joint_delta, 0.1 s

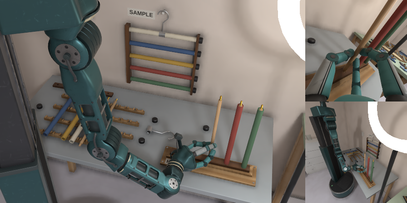R joints 26 2 55 96 -82 -33, 511 11 818, 97 23 0, 23 -97 -1, 16, tips 0 -14 155, 15 9 153, -15 9 153. Torso joints 694. Base. Camera 43 -745 1759, 23 73 -64, 96 -28 2

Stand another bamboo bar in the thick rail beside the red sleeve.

R500507479502499486501t500499500i501501500m499500500 B500500500
